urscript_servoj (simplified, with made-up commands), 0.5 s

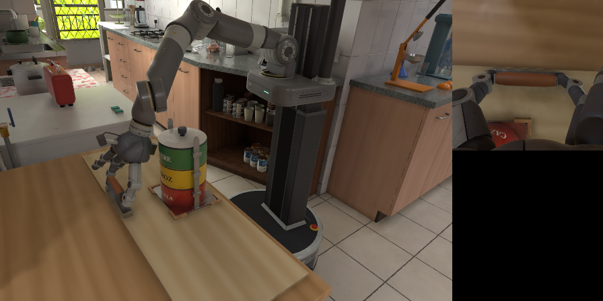R joints 0 69 49 70 118 -55 -17, 789 316 50, 42 6 -91, 15 -99 0, 110, tips 0 -67 176, 30 123 159, 0 65 178, -30 125 157. Torso joints 791. Camera 861 1076 559, -42 -78 -46, -89 45 4
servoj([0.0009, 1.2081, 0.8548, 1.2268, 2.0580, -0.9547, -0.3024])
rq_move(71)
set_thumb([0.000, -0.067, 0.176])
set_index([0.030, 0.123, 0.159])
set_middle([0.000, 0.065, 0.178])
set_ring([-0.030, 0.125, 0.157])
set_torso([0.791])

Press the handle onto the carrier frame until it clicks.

servoj([-0.0010, 1.2114, 0.8564, 1.2206, 2.0603, -0.9556, -0.3057])
rq_move(127)
set_thumb([0.000, -0.059, 0.177])
set_index([0.030, 0.123, 0.158])
set_middle([0.000, 0.045, 0.178])
